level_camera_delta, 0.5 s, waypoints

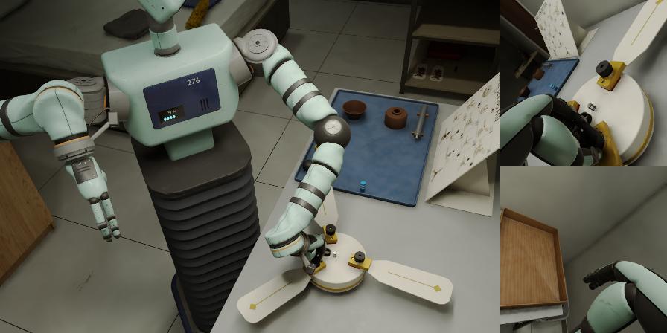R -309 602 559, 0 100 0, 38 0 -93, 81, tips 13 -10 103, 18 89 104, 3 90 105. L 71 1039 752, 0 100 0, -67 0 -74, 18, tips 12 -24 104, 17 -56 105, 3 -52 104. Base. Camera 1938, -6 67 74, 100 10 0

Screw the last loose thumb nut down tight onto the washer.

R501500499500500500500 L502500498500480500506t500503500i500496500m500496500 B500500500
